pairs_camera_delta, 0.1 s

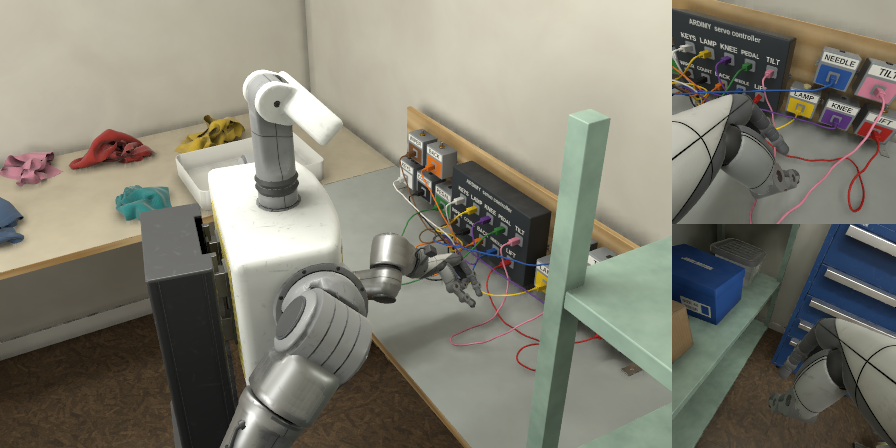R 224 655 1131, 28 76 59, 42 45 -78, 12, tips 15 30 134, 16 71 135, 7 47 80, -11 43 71. L 307 160 1635, 64 76 6, -49 47 -73, 12, tips 15 -31 134, 16 -71 135, 7 -47 80, -11 -43 72. Base. Camera 1916, -4 -86 -52

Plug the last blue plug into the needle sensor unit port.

done
